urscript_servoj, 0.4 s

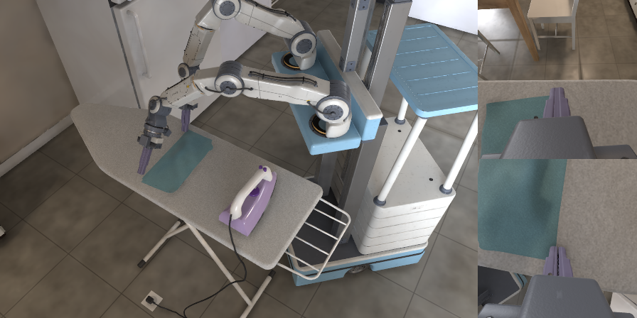R joints -1 51 105 55 19 -102, 759 -110 895, 21 27 -94, 79 -62 -1, 1. L joints -20 74 52 -54 52 104, 933 112 929, 43 52 -74, 77 -64 0, 0. Torso joints 793. Camera 731 1100 2035, -10 -66 -75, -98 19 -3
servoj([-0.0205, 0.8832, 1.8363, 0.9573, 0.3353, -1.7825]) # right
rq_move(253) # right
servoj([-0.3472, 1.2908, 0.9030, -0.9359, 0.9023, 1.8101]) # left
rq_move(255) # left
set_torso([0.793])

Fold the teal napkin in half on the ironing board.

servoj([-0.0194, 0.8871, 1.8311, 0.9513, 0.3326, -1.7787]) # right
rq_move(239) # right
servoj([-0.3572, 1.3022, 0.9299, -0.9593, 0.8839, 1.8530]) # left
